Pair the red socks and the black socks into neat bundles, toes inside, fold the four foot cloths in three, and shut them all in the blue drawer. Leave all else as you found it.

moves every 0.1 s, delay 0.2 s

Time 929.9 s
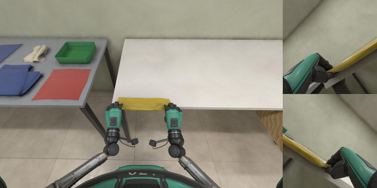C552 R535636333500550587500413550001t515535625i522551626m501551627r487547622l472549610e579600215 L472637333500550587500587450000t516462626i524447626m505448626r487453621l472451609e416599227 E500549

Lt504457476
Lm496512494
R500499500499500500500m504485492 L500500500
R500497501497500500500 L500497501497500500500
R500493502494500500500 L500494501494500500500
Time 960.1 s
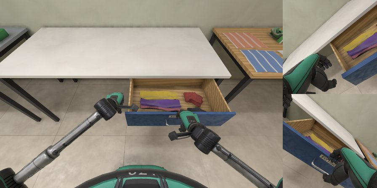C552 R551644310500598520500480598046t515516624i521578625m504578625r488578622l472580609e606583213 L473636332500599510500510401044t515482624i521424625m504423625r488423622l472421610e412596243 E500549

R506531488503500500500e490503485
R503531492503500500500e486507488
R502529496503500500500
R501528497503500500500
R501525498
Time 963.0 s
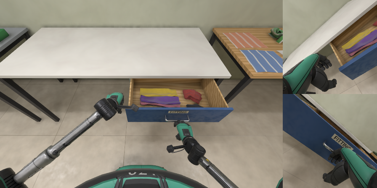C552 R554673317500596529500471596046t515516624i521578625m504576625r488578622l472580609e590595214 L473636332500599510500510401044t515482624i521424625m504423625r488423622l472421610e412596243 E500549

R500500520e500504518
R500500521e500504518
R500500521e500503519
R500500521
R500499521
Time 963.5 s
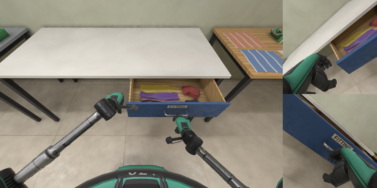C552 R554673326500596529500471596046t515516624i521578625m504577625r488578622l472580609e590597222 L473636332500599510500510401044t515482624i521424625m504423625r488423622l472421610e412596243 E500549

R500500522m500503501
R500500522
R500500522
R500499521
R500500521
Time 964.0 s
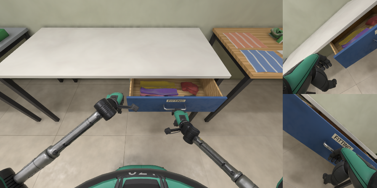C552 R554673337500596529500471596047t515516624i521578625m504578626r488578622l472580609e588598232 L473636332500599510500510401044t515482624i521424625m504423625r488423622l472421610e412596243 E500549

R500500522
R500500522
R500500521
R500500520m500502499
R500500520
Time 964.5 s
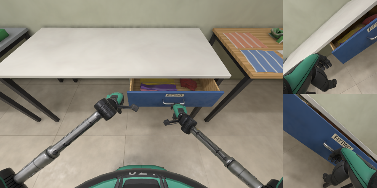C552 R554673348500596529500471596046t515516624i521578625m504578626r488578622l472580609e586599241 L473636332500599510500510401044t515482624i521424625m504423625r488423622l472421610e412596243 E500549

R500500520
R500500519m499502500
R500500518
R500500518500500499500m499502501
R501500517
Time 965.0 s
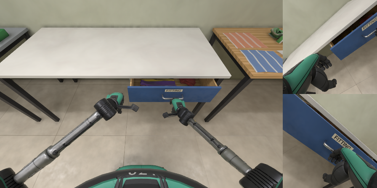C552 R553673358499596529500471596046t515516624i521578625m504577625r488578622l472580609e582598250 L473636332500599510500510401044t515482624i521424625m504423625r488423622l472421610e412596243 E500549

R501500516m500503501
R501499515
R501499515
R500499514
R500500512m500503500
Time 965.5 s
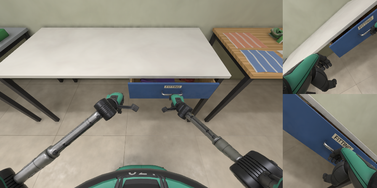C552 R554673366500596529499471596046t515516624i521578625m504577625r488578622l472580609e579597258 L473636332500599510500510401044t515482624i521424625m504423625r488423622l472421610e412596243 E500549

R500500511
R500500510
R500500509
R500500507
R500500505
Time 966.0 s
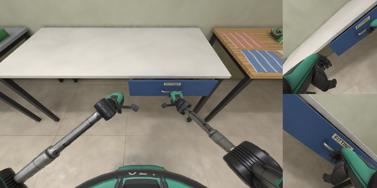C552 R554673373500596529500471596046t515516624i521578625m504577625r488578622l472580609e576595263 L473636332500599510500510401044t515482624i521424625m504423625r488423622l472421610e412596243 E500549

R500500504
R500500503
hold
hold
hold
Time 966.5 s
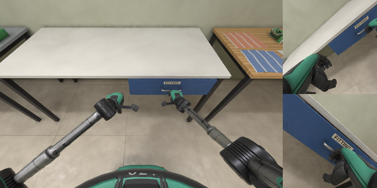C552 R554673374500596529500471596046t515516624i521578625m504577625r488578622l472580609e574595265 L473636332500599510500510401044t515482624i521424625m504423625r488423622l472421610e412596243 E500549

R500500501
R500500502
R500500503
R500500503
R500500503
R500500504
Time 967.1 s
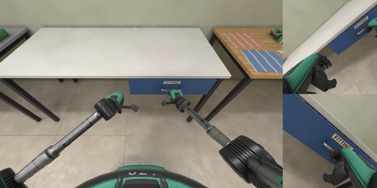C552 R554673375500596529500471596046t515516624i521578625m504577625r488578622l472580609e574594266 L473636332500599510500510401044t515482624i521424625m504423625r488423622l472421610e412596243 E500549

R500500504
R500500504
R500500504
R500500503
R500500503
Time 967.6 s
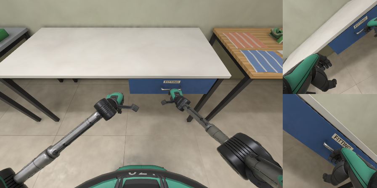C552 R554673377500596529500471596046t515516624i521578625m504577625r488578622l472580609e573594268 L473636332500599510500510401044t515482624i521424625m504423625r488423622l472421610e412596243 E500549

hold
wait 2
R500500501
R500500502
hold
R500500502
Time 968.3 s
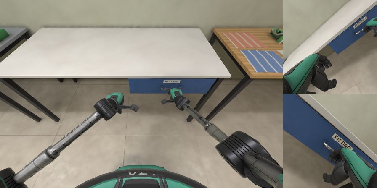C552 R554673378500596529499471596046t515516624i521578625m504577625r488578622l472580609e572593269 L473636332500599510500510401044t515482624i521424625m504423625r488423622l472421610e412596243 E500549

R500500503
hold
Rm500505501
Rm500506501
Rm500507501
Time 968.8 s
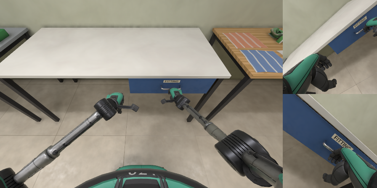C552 R554673379500595530500470595045t515516624i521578625m504575625r488578622l472580609e571593269 L473636332500599511500511401044t515482624i521424625m504423625r488423622l472421610e412596243 E500549

hold
R500500501t500497500i500502500m500510500r500502500l501502500 Lt500504500i500497500m500497500r500497500l500497500
R499500494t500492500i500508500m500517500r500508500l501508500e510500495 Lt500509500i500491500m500492500r500491500l500491500
R499498485t500487500i500513500m499523499r500513500l501509499e518503487 Lt500514500i500486500m500487500r500486500l501490499
R499496479498500500500t500484500i500516500m499527498r500516500l500511498e520505480 Lt500517500i500484500m500484500r500484500l501490497
R499495476t500483500i500517500m500525496r500516500l500512496e519505477 Lt500517500i500483500m500483500r500486499l500488495
R499494475t500486499i500510500m500509500l500510496 Lt500514499i500490500m500486500r500486500
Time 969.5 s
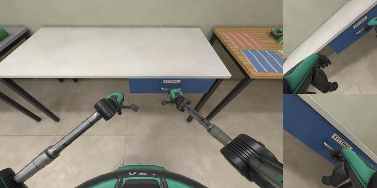C552 R554672373500596529500471596077t515504624i521591625m504599625r488592622l473591608e577594264 L473636332500599510500510401072t515497624i521409626m504409625r487409622l473411609e412596243 E500549

R499492475499499500500i500506499m500498501r500508500l499508496 Li500494499r500492500
R499490476498500501500m500493502 Li500497499r500496500l499495497
R498488476497500501500
R498486477497500500500
R498483477496500500500
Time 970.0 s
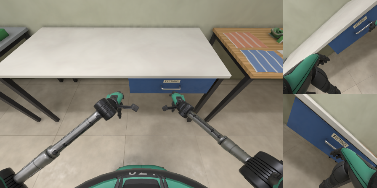C552 R553667360500596526500474596096t515490623i521604625m504605625r488605622l472602604e587595252 L473636332500599510500510401096t515510623i521396625m504396625r487396622l472400605e412596243 E500549

R497480477496500500500
R497478478497499500500
R497478480497500500500
R497478481496500500500e517490493
R497478482496500500500e516489495
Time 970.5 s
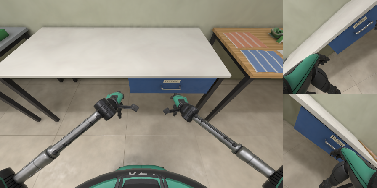C552 R551656347500598521500479598096t515490623i521604625m504604625r488605622l472602603e596592245 L473636332500599510500510401096t515510623i521396625m504396625r487396622l472400605e412596243 E500549

R497478483496500500500
R497478484496500500500
R496479485496500500500
R496479487497500500500
R496479489497499500500
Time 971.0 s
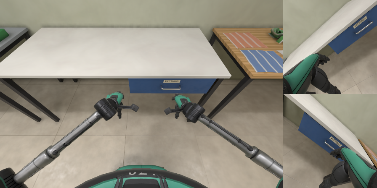C552 R550646339500599515500485599096t515490623i521604625m504604625r488605622l472602603e603587242 L473636332500599510500510401096t515510623i521396625m504396625r487396622l472400605e412596243 E500549

R497481490497499500500
R497483491497500500500
R498489494
hold
hold
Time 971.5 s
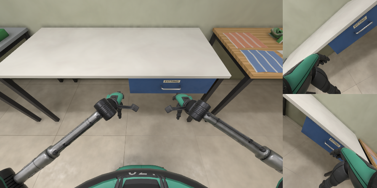C552 R548637334500599510500490599096t515490623i521604625m504604625r488605622l472602603e606585241 L473636332500599510500510401096t515510623i521396625m504396625r487396622l472400605e412596243 E500549

hold
hold
hold
hold
hold
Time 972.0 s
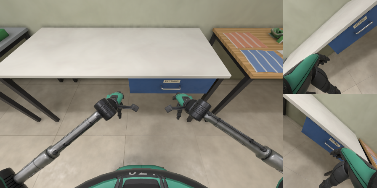C552 R548637334500599510500490599096t515490623i521604625m504604625r488605622l472602603e606585241 L473636332500599510500510401096t515510623i521396625m504396625r487396622l472400605e412596243 E500549

hold
hold
hold
hold
hold
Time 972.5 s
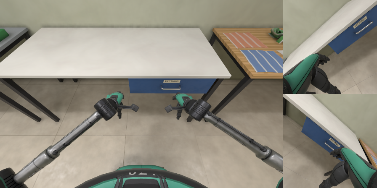C552 R548637334500599510500490599096t515490623i521604625m504604625r488605622l472602603e606585241 L473636332500599510500510401096t515510623i521396625m504396625r487396622l472400605e412596243 E500549

done
